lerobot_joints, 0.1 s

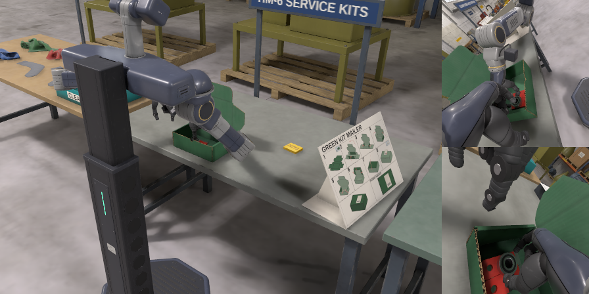R joints 5 43 -73 87 25 -66 27, 434 126 46, 0 0 -100, 70 71 0, 30, tips 15 17 124, 15 77 125, 6 45 63, -10 43 56, -22 42 51. L joints 91 77 -99 116 107 -59 -54, 347 226 142, 3 -8 -100, -34 94 -9, 40, tips 15 -9 124, 15 -85 126, 6 -44 74, -10 -40 66, -21 -39 59. Torso joints 590. Base. Camera -845 -1068 965, 68 55 -49, 63 -78 0
{"right_j1.pos": 4.9, "right_j2.pos": 43.3, "right_j3.pos": -72.9, "right_j4.pos": 87.5, "right_j5.pos": 25.0, "right_j6.pos": -66.4, "right_j7.pos": 27.5, "right_grip.pos": 31, "right_thumb_x.pos": 15.1, "right_thumb_y.pos": 16.5, "right_thumb_z.pos": 124.4, "right_index_x.pos": 15.2, "right_index_y.pos": 77.2, "right_index_z.pos": 125.4, "right_middle_x.pos": 6.1, "right_middle_y.pos": 44.9, "right_middle_z.pos": 62.6, "right_ring_x.pos": -10.0, "right_ring_y.pos": 42.6, "right_ring_z.pos": 55.9, "right_little_x.pos": -21.9, "right_little_y.pos": 41.5, "right_little_z.pos": 50.8, "left_j1.pos": 91.1, "left_j2.pos": 77.5, "left_j3.pos": -99.5, "left_j4.pos": 116.0, "left_j5.pos": 107.2, "left_j6.pos": -58.7, "left_j7.pos": -54.2, "left_grip.pos": 42, "left_thumb_x.pos": 15.0, "left_thumb_y.pos": -9.4, "left_thumb_z.pos": 124.5, "left_index_x.pos": 15.0, "left_index_y.pos": -85.3, "left_index_z.pos": 125.7, "left_middle_x.pos": 6.3, "left_middle_y.pos": -43.9, "left_middle_z.pos": 73.8, "left_ring_x.pos": -9.9, "left_ring_y.pos": -40.2, "left_ring_z.pos": 65.8, "left_little_x.pos": -21.2, "left_little_y.pos": -38.9, "left_little_z.pos": 59.4, "t1.pos": 590.1, "forward.pos": 0.0, "left.pos": 0.0, "turn_left.pos": 0.0}

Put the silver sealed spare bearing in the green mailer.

{"right_j1.pos": 4.2, "right_j2.pos": 46.6, "right_j3.pos": -69.8, "right_j4.pos": 91.7, "right_j5.pos": 27.7, "right_j6.pos": -72.9, "right_j7.pos": 28.2, "right_grip.pos": 49, "right_thumb_x.pos": 15.1, "right_thumb_y.pos": 1.5, "right_thumb_z.pos": 124.4, "right_index_x.pos": 15.2, "right_index_y.pos": 92.2, "right_index_z.pos": 125.4, "right_middle_x.pos": 6.1, "right_middle_y.pos": 43.9, "right_middle_z.pos": 69.6, "right_ring_x.pos": -10.0, "right_ring_y.pos": 39.6, "right_ring_z.pos": 58.9, "right_little_x.pos": -20.9, "right_little_y.pos": 38.5, "right_little_z.pos": 53.8, "left_j1.pos": 91.4, "left_j2.pos": 77.2, "left_j3.pos": -100.0, "left_j4.pos": 117.3, "left_j5.pos": 106.5, "left_j6.pos": -58.2, "left_j7.pos": -53.2, "left_grip.pos": 27, "left_thumb_x.pos": 16.0, "left_thumb_y.pos": -21.4, "left_thumb_z.pos": 123.5, "left_index_x.pos": 16.0, "left_index_y.pos": -72.3, "left_index_z.pos": 124.7, "left_middle_x.pos": 6.3, "left_middle_y.pos": -43.9, "left_middle_z.pos": 70.8, "left_ring_x.pos": -9.9, "left_ring_y.pos": -40.2, "left_ring_z.pos": 63.8, "left_little_x.pos": -21.2, "left_little_y.pos": -38.9, "left_little_z.pos": 57.4, "t1.pos": 590.0, "forward.pos": 0.0, "left.pos": 0.0, "turn_left.pos": 0.0}
